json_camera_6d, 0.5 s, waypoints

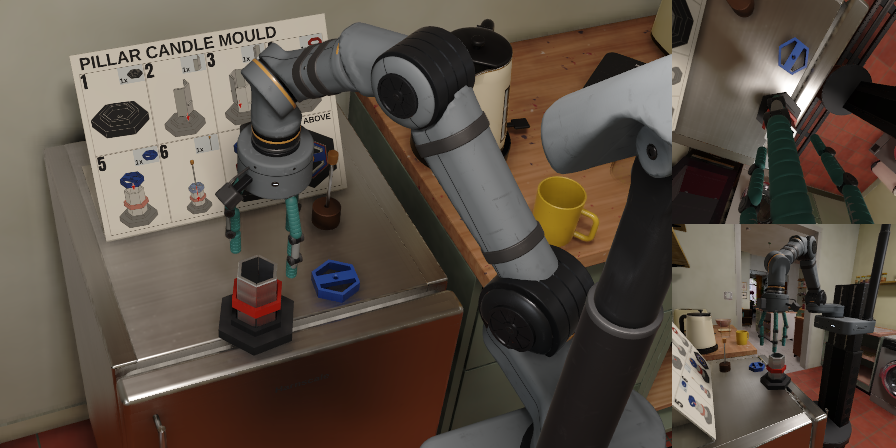R -91 32 1516, -6 71 70, 100 2 7, 90. Camera 1242, 6 -71 -70
{"arm": {"position": [-0.091, 0.032, 1.516], "rotation": [-0.037, -0.707, 0.706, 0.997, 0.018, 0.070], "gripper": 0.090}}

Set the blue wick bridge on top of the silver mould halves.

{"arm": {"position": [-0.010, 0.022, 1.588], "rotation": [-0.201, -0.693, 0.693, 0.978, -0.102, 0.182], "gripper": 0.090}}
